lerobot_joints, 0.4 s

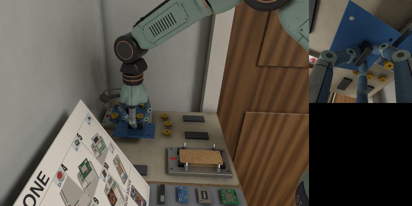R joints 21 40 79 3 54 67, 537 -209 73, -1 0 -100, 1 -100 0, 24, tips 0 -8 144, 19 18 148, -19 18 148. Torso joints 278. Base. Camera 448 419 519, 4 -86 -50, -100 -5 2
{"j1.pos": 20.8, "j2.pos": 39.7, "j3.pos": 79.2, "j4.pos": 3.2, "j5.pos": 54.1, "j6.pos": 67.0, "grip.pos": 17, "thumb_x.pos": 0.0, "thumb_y.pos": -7.5, "thumb_z.pos": 144.2, "index_x.pos": 19.1, "index_y.pos": 17.6, "index_z.pos": 147.6, "middle_x.pos": -19.3, "middle_y.pos": 17.5, "middle_z.pos": 148.2, "t1.pos": 277.5, "forward.pos": 0.0, "left.pos": 0.0, "turn_left.pos": 0.0}

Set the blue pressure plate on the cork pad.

{"j1.pos": 20.5, "j2.pos": 26.2, "j3.pos": 100.4, "j4.pos": 3.5, "j5.pos": 46.7, "j6.pos": 66.7, "grip.pos": 6, "thumb_x.pos": 0.0, "thumb_y.pos": -0.6, "thumb_z.pos": 139.8, "index_x.pos": 19.6, "index_y.pos": 11.3, "index_z.pos": 147.0, "middle_x.pos": -19.8, "middle_y.pos": 11.2, "middle_z.pos": 147.6, "t1.pos": 277.5, "forward.pos": -0.1, "left.pos": 0.0, "turn_left.pos": 0.0}
